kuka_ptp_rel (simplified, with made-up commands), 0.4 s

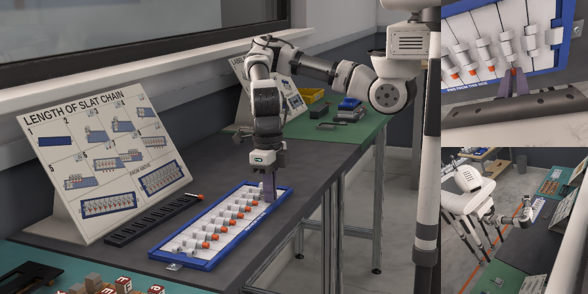R joints 3 106 -94 124 -77 78 118, 439 344 25, -2 0 -100, 2 -100 0, 9. Torso joints 618. Base. Camera -31 1382 477, 48 -83 -28, -87 -49 -5

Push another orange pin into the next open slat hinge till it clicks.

PTP_REL {A1 1.02, A2 -0.25, A3 -0.29, A4 -1.42, A5 -0.07, A6 0.20, A7 -2.45}
GRIP(0.5)
SET_base({forward -0.3, left 0.0, turn_left 0.04})
